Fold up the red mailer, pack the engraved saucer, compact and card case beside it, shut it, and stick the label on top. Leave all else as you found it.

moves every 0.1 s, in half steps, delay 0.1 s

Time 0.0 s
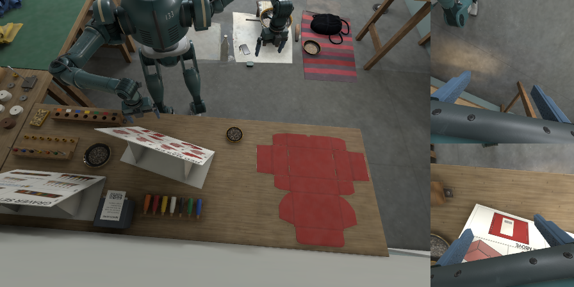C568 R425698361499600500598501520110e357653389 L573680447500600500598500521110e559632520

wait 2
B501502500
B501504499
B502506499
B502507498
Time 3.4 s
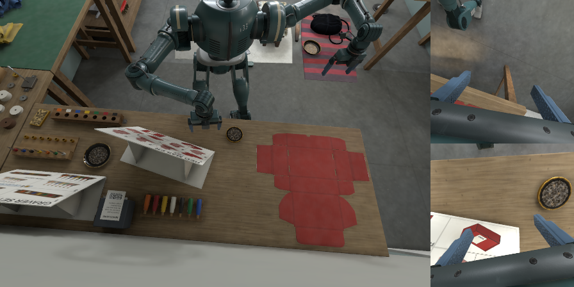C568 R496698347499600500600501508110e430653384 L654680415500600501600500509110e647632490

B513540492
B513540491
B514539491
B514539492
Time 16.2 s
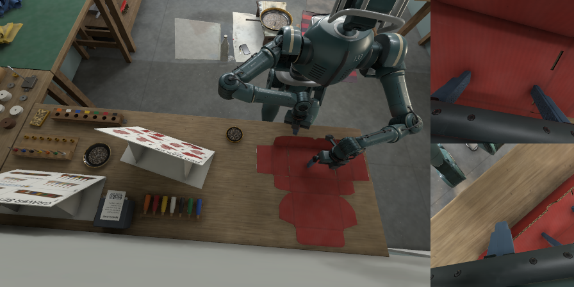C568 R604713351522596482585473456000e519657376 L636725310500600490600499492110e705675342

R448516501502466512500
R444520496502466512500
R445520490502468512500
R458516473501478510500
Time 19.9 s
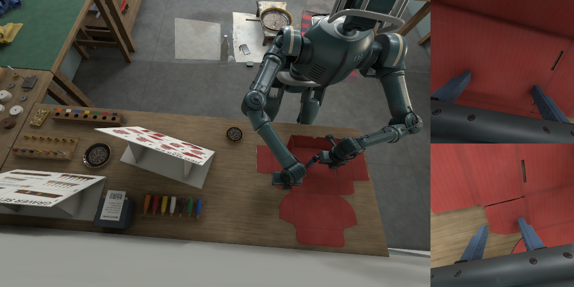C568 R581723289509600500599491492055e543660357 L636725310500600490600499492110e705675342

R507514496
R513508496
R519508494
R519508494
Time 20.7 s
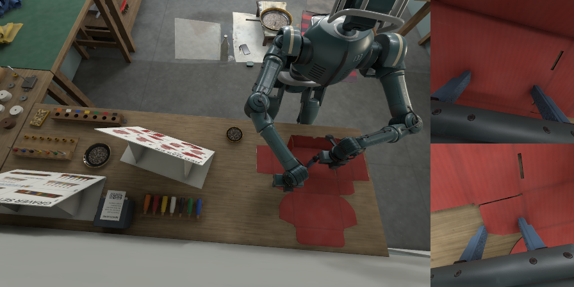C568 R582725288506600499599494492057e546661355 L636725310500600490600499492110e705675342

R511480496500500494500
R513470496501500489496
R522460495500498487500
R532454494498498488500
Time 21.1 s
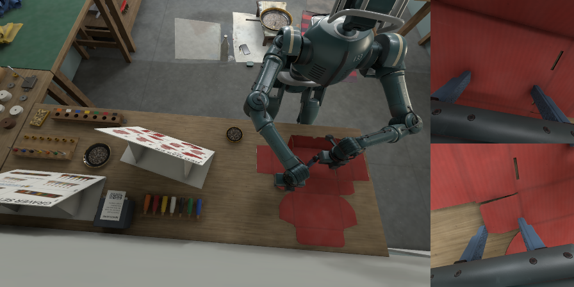C568 R582719288510600499599490491054e545660355 L636725310500600490600499492110e705675342

R550458493498500488490
R563470493499500490483
R581496492
R586530492503498495495
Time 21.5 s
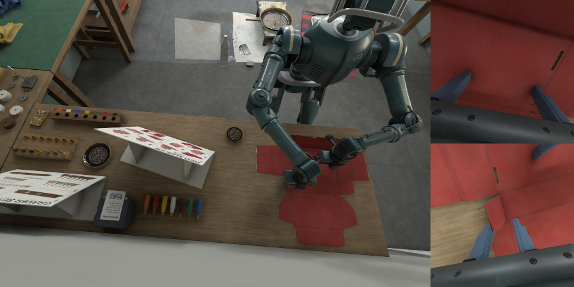C568 R591708287515599497598485491038e547655354 L636725310500599490600499492110e705675342

R577558493
R559580494
R532588496
R531552492
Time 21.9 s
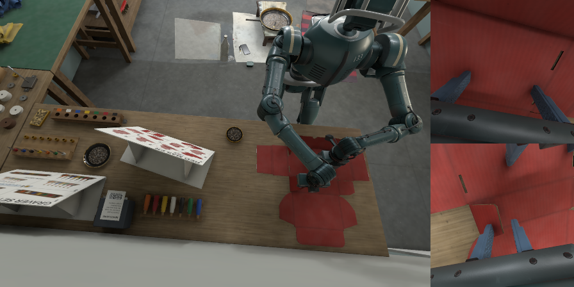C568 R607717286516599499598484492033e558658350 L636725310500600490600499492110e705675342

R519528494
hold
hold
hold
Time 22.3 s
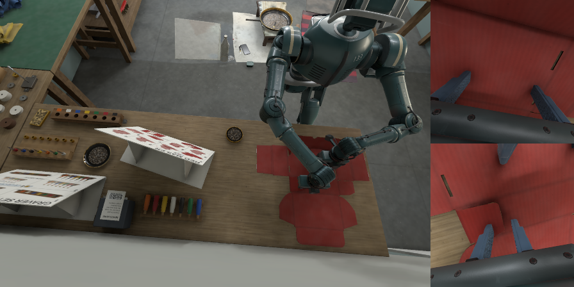C568 R610722286517599499598483492033e561662350 L636725310500600490600499492110e705675342

R499482511499500503509 L516500505503500501482
R499464525499500509523 L533462513503500501460
R501464537497500511500 L549434524500500506464
R507474548497500511527e471470507 L560430538499502509460
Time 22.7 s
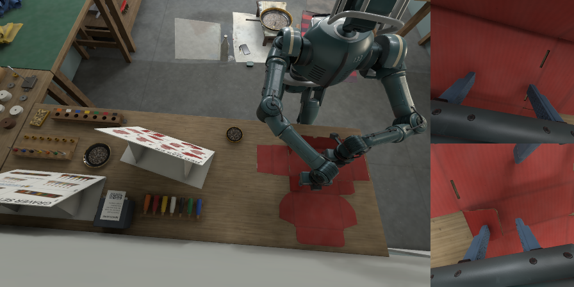C568 R610716289513599497599487492053e558659350 L640719312500600492600500492091e709674342

R507492556497502511500e471476509 L566442542500500508460e546488515
R511504562495500512521 L567448548502500506460e575480527
R512516559497500511500 L565460560502500508460e584476535
R513524550497500509500 L557470568500500508460
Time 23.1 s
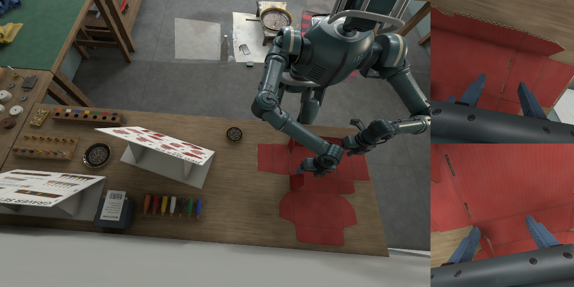C568 R612715302504600493600496492086e552654352 L655706322494599491600505492055e726670347

R513540542498500507500 L548486579502500508462
R509548531499500503500 L540500588502500506460
R505542517 L535512586502500506500
R502530506 L531526572502500506500
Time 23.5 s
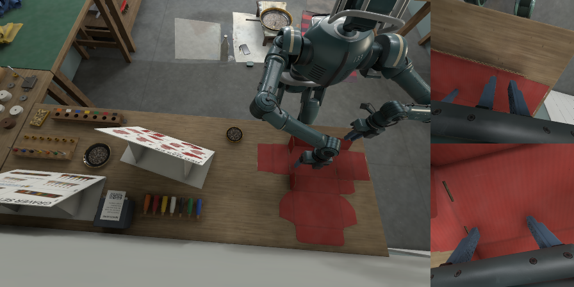C568 R614723310500600491600500492086e551656353 L664704340488599491599511492019e741669356

R500526500500500500500 L521554540503500503500
R500532500 L511574503503500501500
R500532500 L504562467
L501538441
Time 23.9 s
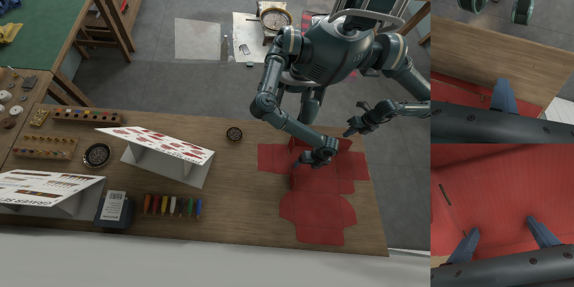C568 R614725311499600491600501492086e551657353 L668716347486599492599514492000e749673364

L491518423
L478510417
L453502429e445502452
R500532500 L430500449e431502446
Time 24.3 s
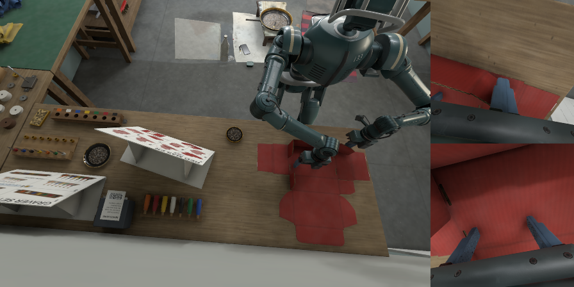C568 R614725311499600491600501492086e551657353 L665719331486599493599514492000e744676361

L417500475e428506451
L419500502
L434500525
L452500534
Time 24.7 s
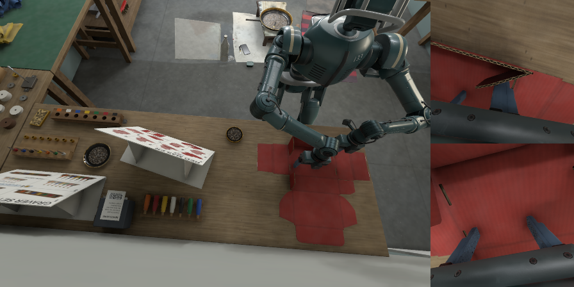C568 R614725311499600491600501492086e551657353 L648719328486599492599513492000e729677350

L474502523
hold
L500502500
hold
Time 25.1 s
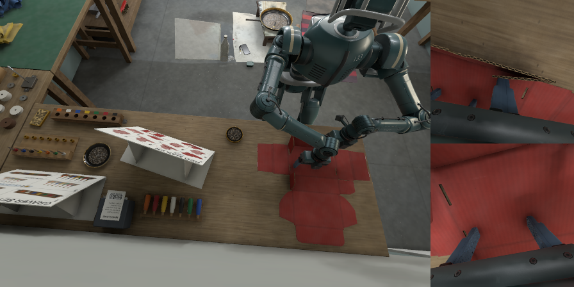C568 R614725311499600491600501492086e551657353 L643719332486599492599513492000e724678348

hold
R500538500 L535502472
R500542500 L571502446
L585500444503502497500
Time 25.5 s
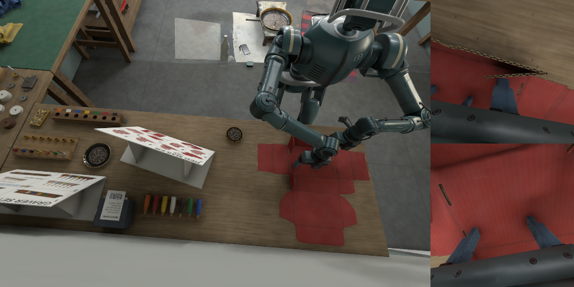C568 R614725311499600491600501492086e551657353 L649719329486599492599514492000e726678349

L581498450504504492517
L558500438504502492500
L532502421505502496535
L513504406505502496500
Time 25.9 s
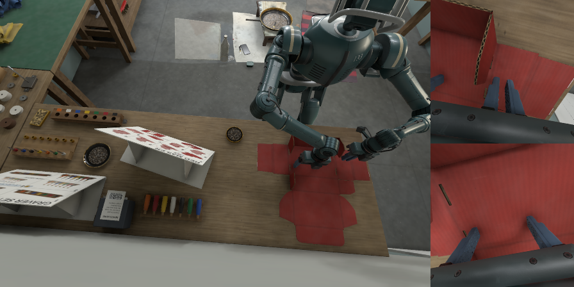C568 R614725311499600491600501492086e551657353 L664718316489599495599510490017e735675354

L503506401505500496534e452482467
L499508402503500497500e446484467
L499514404503500497500
L497526415503500497500
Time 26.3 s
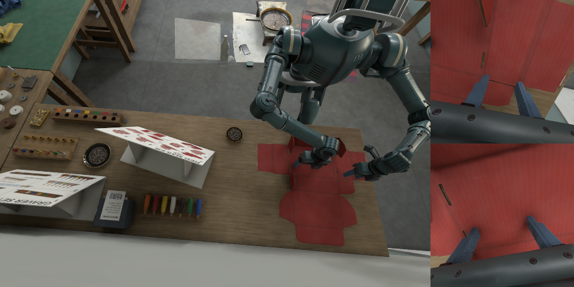C568 R614725311499600491600501492086e551657353 L665719295491600499599509490053e726672347

L497534430503500497500
L498530459
L495522485
L491514497
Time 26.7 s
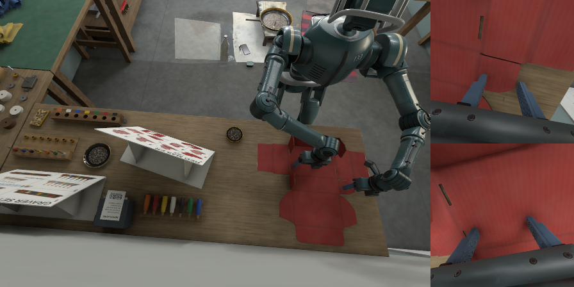C568 R614725311499600491600501492086e551657353 L665724284492600501599508490055e714672343

L487508498
L483506499
L481506500
L481506500
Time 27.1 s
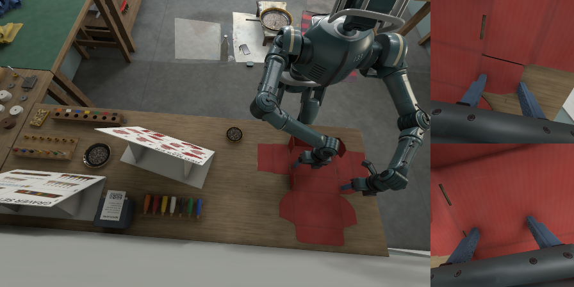C568 R614725311499600491600501492086e551657353 L664725284494600501599506491057e712672343

hold
hold
L487500498
L491492499
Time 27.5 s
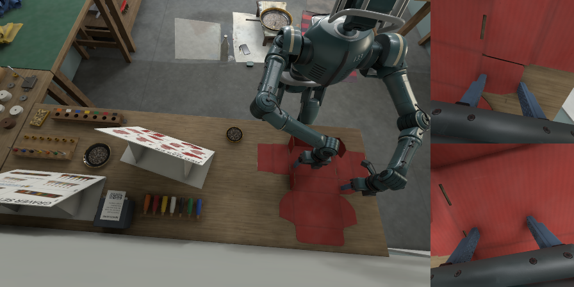C568 R614725311499600491600501492086e551657353 L664725284495600500599505491057e712672342

L491482499500502508500
L487474498501502510497
L480462498502500512500
L470454499502500514496
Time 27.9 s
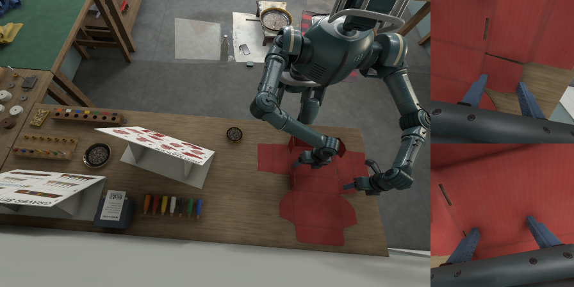C568 R614725311499600491600501492086e551657353 L663720284491600501599509490055e713671342

L454456502502502512500
L439466504501502510496
L424490505e461490489
L416520505502502506496
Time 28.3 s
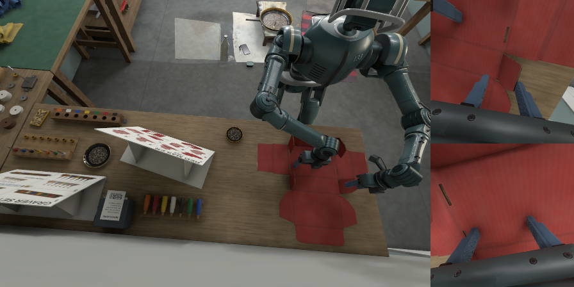C568 R614725311499600491600501492086e551657353 L655708285485599501598515491049e711667341

L416550507
L430578505503500503496
R500544500 L459596502504498501496
L472572498501500504496
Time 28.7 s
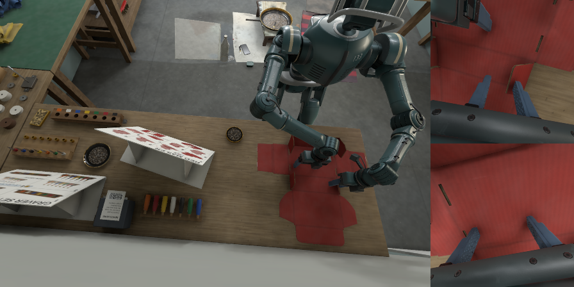C568 R614725311499600491600501492086e552657353 L639715286485599501598516490039e699667339

L481532500501500502496
L495508497500500500496
L515482493498500494496
L535464491498500488496
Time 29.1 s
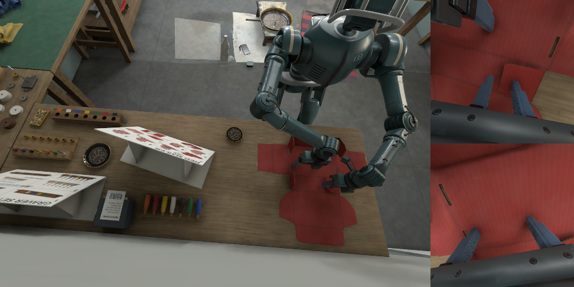C568 R614725311499600491600501492086e551657353 L637720287484599501598516490031e696672340

L550470491499500484496
L557488489501500483496
L555508487500500485496
L546520486498500488496e520496502
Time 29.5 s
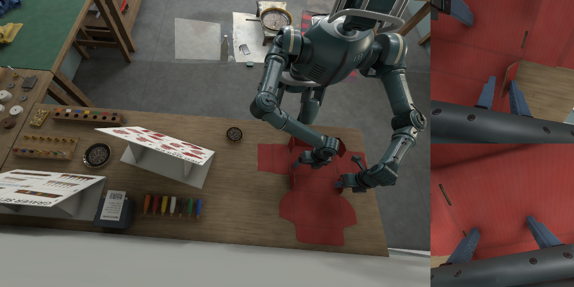C568 R614725311499600491600501492086e551657353 L648714285496600500599504490023e700667339

L529516491500500494496
L508506493501500497496
L501504496502500499496
L499506496502500499496
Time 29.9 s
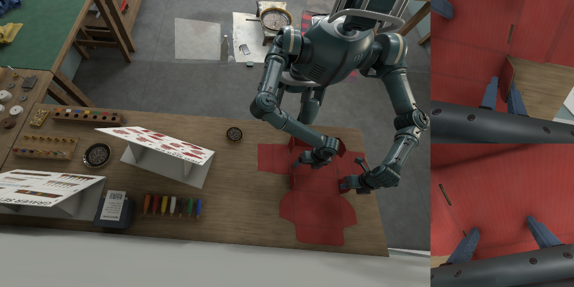C568 R614725311499600491600501492086e551657353 L653716284500600499599500490015e703667340

L501506496500500500496
L499504496500500500497
L499504496502500499497
hold
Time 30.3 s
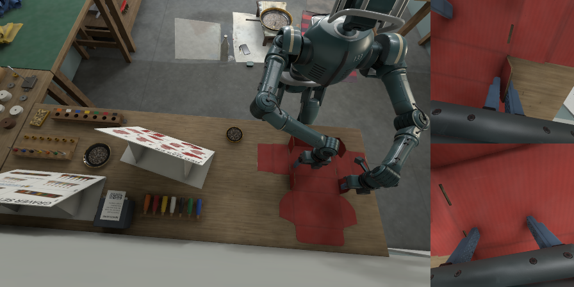C568 R614725311499600491600501492086e551657353 L653716284500600500600500490007e703667340

L501504496500500500497
hold
hold
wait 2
L501504496500500500506
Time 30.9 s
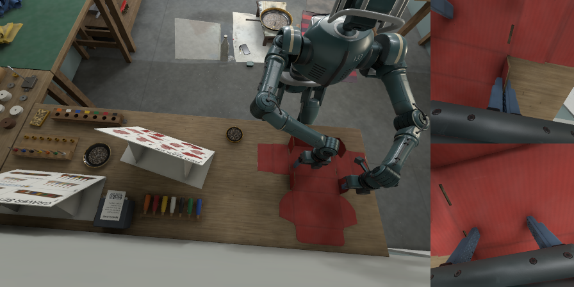C568 R614725311499600491600501492086e551657353 L653716284500600500600500490003e703667340

L501504497
L502498506502500499500
L502492514504500499500
L504486526508500498500
